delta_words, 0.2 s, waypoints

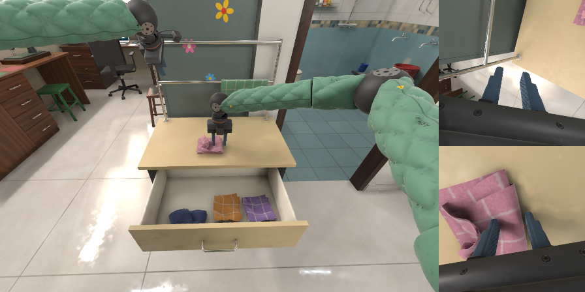R 0 541 679, -2 100 0, 100 2 5, 41. L -222 212 736, -2 81 59, 2 59 -81, 28. Base. Head 0 39. Camera 1361, 0 64 77, 100 0 0

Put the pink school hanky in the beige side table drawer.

R down 2 close 1 L right 0 B500500500
